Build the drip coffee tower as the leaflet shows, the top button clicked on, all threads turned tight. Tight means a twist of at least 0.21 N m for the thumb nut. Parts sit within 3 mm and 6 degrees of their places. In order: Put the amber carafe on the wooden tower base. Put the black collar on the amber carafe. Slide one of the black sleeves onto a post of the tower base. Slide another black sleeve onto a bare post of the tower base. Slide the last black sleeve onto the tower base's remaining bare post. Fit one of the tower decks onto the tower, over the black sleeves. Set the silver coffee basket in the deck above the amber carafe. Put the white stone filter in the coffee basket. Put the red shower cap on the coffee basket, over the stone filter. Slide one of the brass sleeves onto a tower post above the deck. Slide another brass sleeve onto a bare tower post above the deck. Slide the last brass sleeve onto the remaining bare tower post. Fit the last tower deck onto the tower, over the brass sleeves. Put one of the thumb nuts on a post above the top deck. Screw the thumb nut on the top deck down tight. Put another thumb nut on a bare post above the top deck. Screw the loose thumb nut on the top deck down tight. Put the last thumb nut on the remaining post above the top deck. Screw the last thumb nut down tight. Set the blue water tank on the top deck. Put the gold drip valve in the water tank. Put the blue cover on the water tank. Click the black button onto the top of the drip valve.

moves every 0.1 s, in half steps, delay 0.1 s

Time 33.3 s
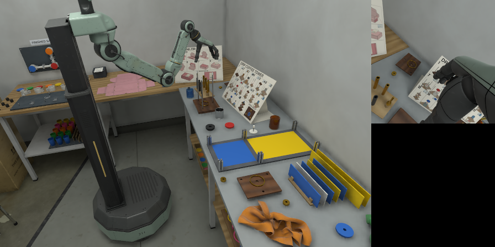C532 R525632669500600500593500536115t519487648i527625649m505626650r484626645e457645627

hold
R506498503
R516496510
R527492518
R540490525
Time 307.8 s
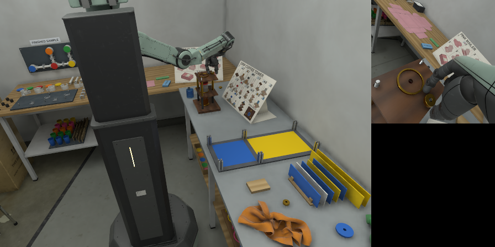C532 R535649652500600500449500586004t502539649i539570650m508554585r487550574e487599577

Rt508509499i494490498
Rt508505500i495494499
Rt508504500
Rt509503500i495495498
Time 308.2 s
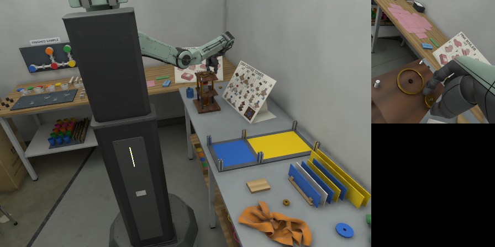C532 R535649652500600500449500586001t505541649i536568651m508554585r487550574e487599577

Rt511503499i494496497
Rt512503498i492497497
Rt513504498i492496497
Rt513506498i492494498
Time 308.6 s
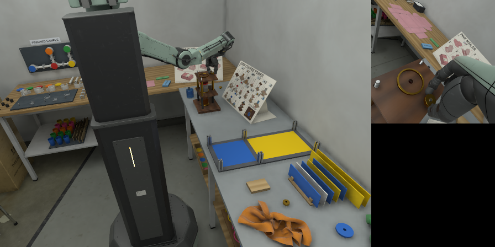C532 R535649652500600500449500586009t512536649i528573650m508554585r487550574e487599577

Rt511507498i494493498
Rt509509498
Rt504499500i498501500
Rt503496500i499504500
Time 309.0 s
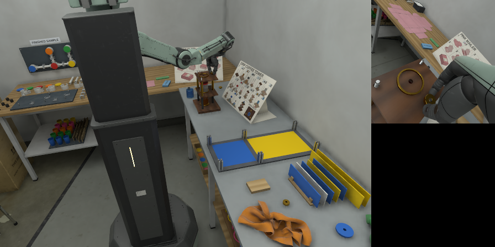C532 R535649652500600500449500586012t521534649i521575651m508554585r487550574e487599577

Rt501495500i499505500
R500500500t495497500i504503500
Rt487501500i512499500
Rt482506500i517494500
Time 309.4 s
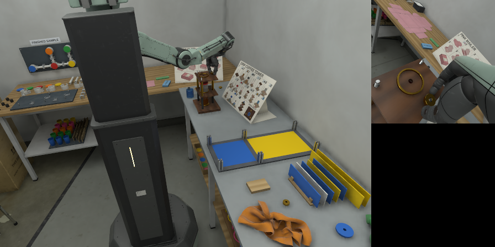C532 R535649652500600500449500586018t516530649i526579651m508554585r487550574e487599577

Rt484509500i515491500
Rt492509500i506491499
Rt501510499i498491498
Rt507510499i494490498
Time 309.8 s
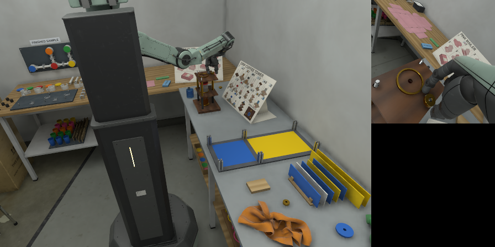C532 R535649652500600500449500586002t502540649i538569650m508554585r487550574e487599577

Rt509506500i495493499
Ri495495498
Rt509504500i495495498
Rt510503499i494496497
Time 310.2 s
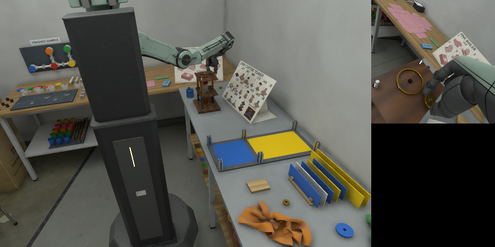C532 R535649652500600500449500586002t505541649i535569650m508554585r487550574e487598577

Rt511503499i493496498
Rt512504498i492496497
Rt513505498i492495498
Rt512507498i493494498
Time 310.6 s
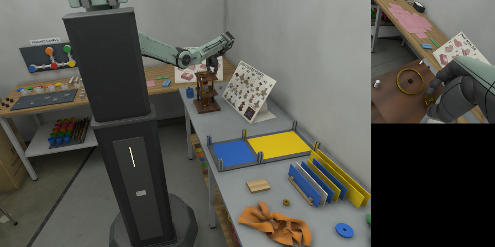C532 R535649652500600500449500586010t513535649i526574650m508554585r487550574e487599577

Rt511508498
Rt505499500i497501500
Rt503497500i498503500
Rt502495500i499505500
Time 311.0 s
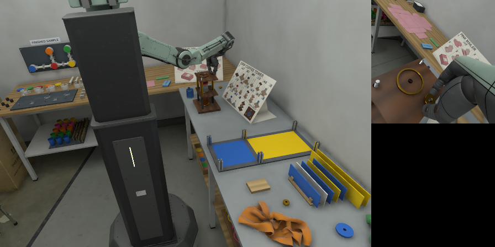C532 R535649652500600500449500586013t521533649i521576651m508554585r487550574e487599577

Rt498496500i502504500
Rt490499500i509501500
Rt483504500i515496500
Rt482509500i516492500
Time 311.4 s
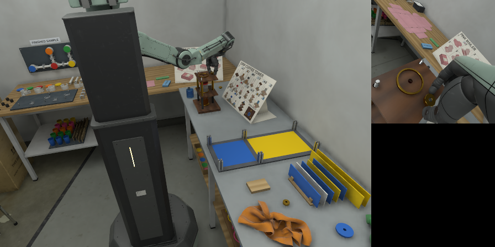C532 R535649652500600500449500586017t512530649i530579651m508554585r487550574e487599577

Rt489510499i510491499
Rt499510499i502491498
Rt506510499i496490498
Rt508509500i494491498
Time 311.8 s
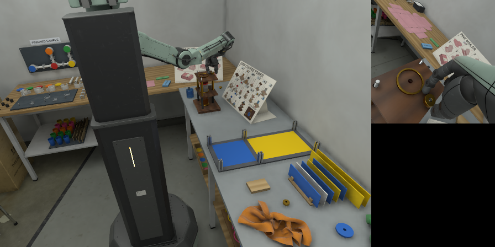C532 R535649652500600500449500586000t504541648i538568650m508554585r487550574e487599577

Rt508505500i495494499
Rt508504500i495495498
Rt509503499i494496498
Rt511503499i494496498
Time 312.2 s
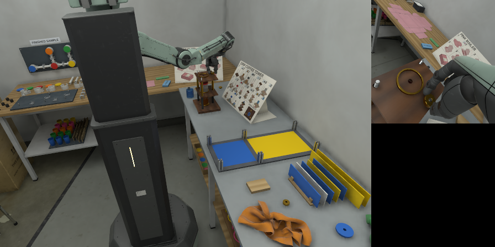C532 R535649652500600500449500586002t506540649i534569650m508554585r487550574e487599577

Rt512503499i492496498
Rt513505498i492495497
Rt513506498i493494497
Rt512508498i495493498
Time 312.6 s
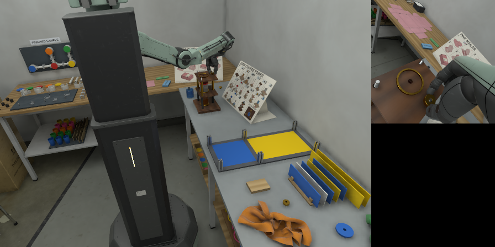C532 R535649652500600500449500586010t515535649i525574650m508554585r487550574e487599577

hold
Rt504498500i498502500
Rt502495500i499505500
Rt500495500
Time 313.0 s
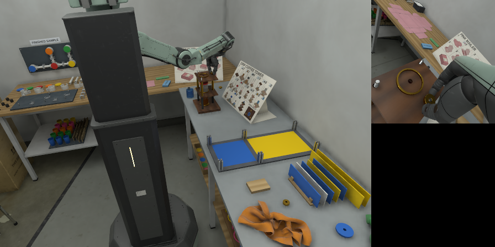C532 R535649652500600500449500586014t522532649i521577651m508554585r487550574e487599577

Rt493497500i505503500
Rt485502500i512498500
Rt482507500i517493500
Rt486510499i513491499
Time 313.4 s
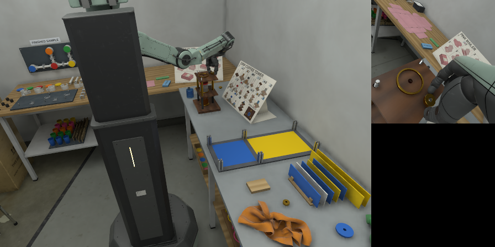C532 R535649652500600500449500586015t508532649i533577651m508554585r487550574e487599577

Rt495510500i505491499
Rt503510499i497491498
Rt507510499i494490498
Rt508505500i495493499
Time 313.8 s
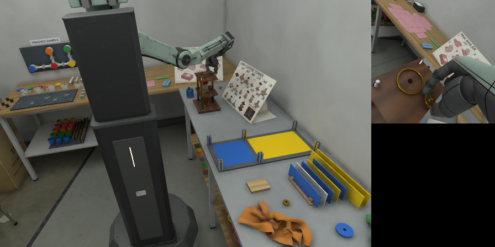C532 R535649652500600500449500586000t504542649i537568650m508554585r487550574e487599577

Rt508504500i496495498
Rt509504500i495495498
Rt510503499i494496497
Rt512503499i493496498
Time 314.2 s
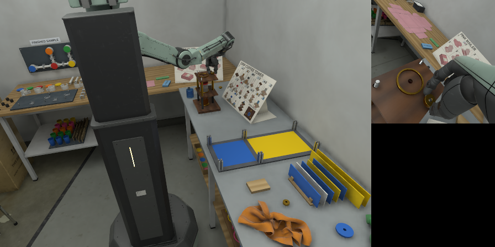C532 R535649652500600500449500586004t507539649i534570650m508554585r487550574e487598577

Rt513504498i492496497
Rt513506498i492495498
Rt512507498i493494498
hold
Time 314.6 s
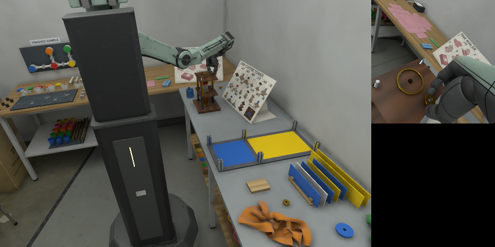C532 R535649652500600500449500586011t517534649i523575651m508554585r487550574e487599577

Rt504499500i497501500
Rt502496500i498504500
Rt501495500i499505500
Rt497496500i503503500
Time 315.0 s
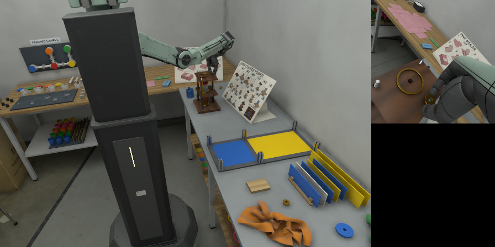C532 R535649652500600500449500586016t522531649i520578651m508554585r487550574e487599577

Rt489500500i510500500
Rt483505500i516495500
Rt483509500i516492500
Rt491510499i509491499
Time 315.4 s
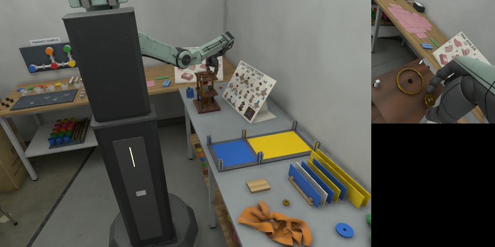C532 R535649652500600500449500586012t505533649i536575651m508554585r487550574e487599577

Rt500510499i500491498
Rt506510499i494490498
Rt508509499i494491498
Rt508505500i496494499
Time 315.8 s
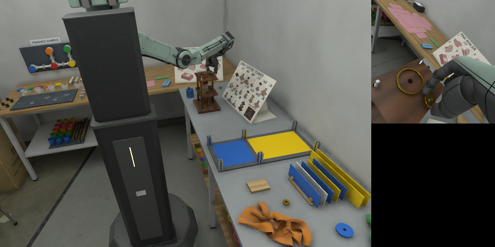C532 R535649652500600500449500586000t504541649i536568650m508554585r487550574e487599577

Rt508504500i495495498
Rt509503500i494496498
Rt511503499i493496497
Rt513504498i493496497
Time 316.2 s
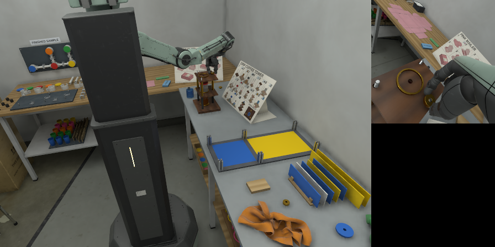C532 R535649652500600500449500586005t507538649i532571651m508554585r487550574e487599577

Rt513505498i492495497
R500500500t513506498i493494498
Rt511508498i495493498
hold
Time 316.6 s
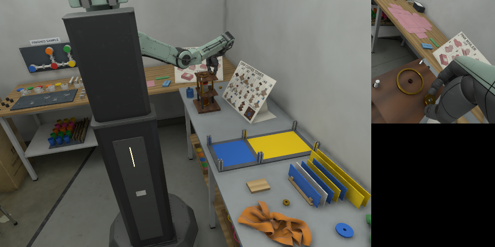C532 R535649652500600500449500586011t519534649i523575650m508554585r487550574e487599577

Rt504498500i498503500
Rt502495500i498505500
Rt499495500i500505500
Rt492498500i507502500
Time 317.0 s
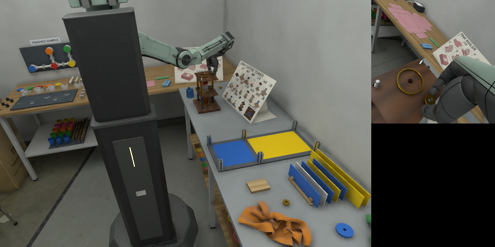C532 R535649652500600500449500586017t522530649i521579650m508554585r487550574e487599577

Rt484503500i514497500
Rt482508500i517492500
Rt487509500i511491500
Rt496510499i503491499
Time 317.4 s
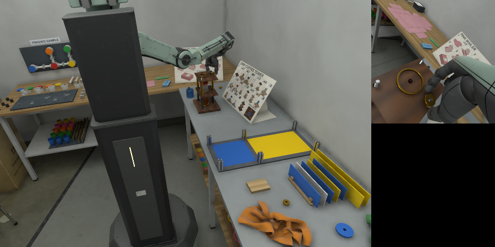C532 R535649652500600500449500586009t503536649i539573651m508554585r487550574e487599577

Rt504510499i496491498
Rt508510499i494490498
Rt508505500i495494498
Rt508504500i496495498
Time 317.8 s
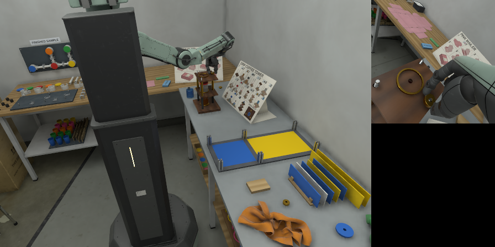C532 R535649652500600500449500586000t504542649i536568650m508554585r487550574e487599577

Rt509503500i495496498
Rt511503499i494496498
Rt512503499i492496498
Rt513504498i492496497
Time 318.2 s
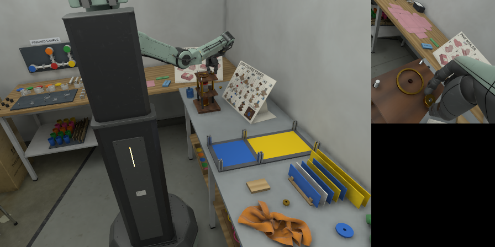C532 R535649652500600500449500586007t509537649i531572651m508554585r487550574e487599577

Rt513506498i493494497
Rt512508498i495493498
Ri497492498
Rt504499500i497502500
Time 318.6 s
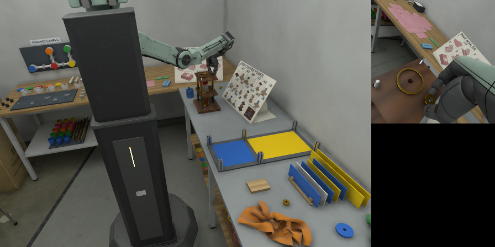C532 R535649652500600500449500586011t520534649i522575651m508554585r487550574e487599577

Rt502496500i498504500
Rt501495500i499505500
Rt495497500i504503500
Rt487501500i511499500
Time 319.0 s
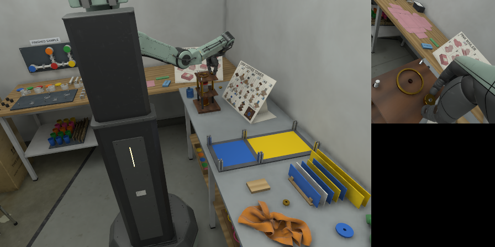C532 R535649652500600500449500586018t521530649i521579651m508554585r487550574e487599577

Rt482506500i516494500
Rt484509500i515491500
Rt493509499i507491499
Rt502510499i499491498
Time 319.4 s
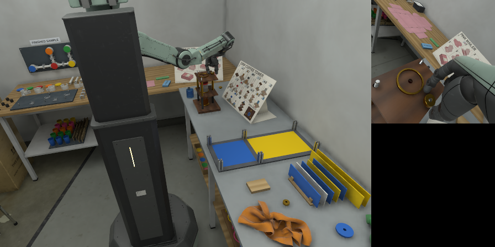C532 R535649652500600500449500586006t501537649i539571651m508554585r487550574e487599577

Rt507510499i494491498
Rt509506500
R500500500
Rt508504500i495495498
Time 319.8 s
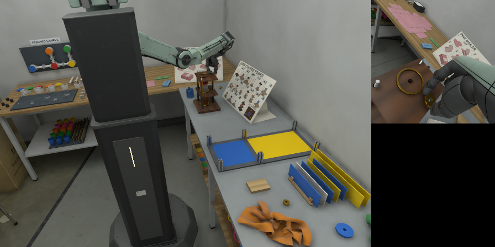C532 R535649652500600500449500586001t505541649i536568650m508554585r487550574e487598577

Rt510503499i494496497
Rt512503499i493496498
Rt513504498i492496497
Rt513505498i492495498
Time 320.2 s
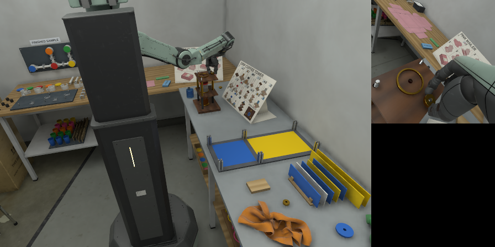C532 R535649652500600500449500586008t511536649i530572651m508554585r487550574e487598577

Rt512507498i493494498
Rt510508498
Rt506499500i497501500
Rt503497500i498503500
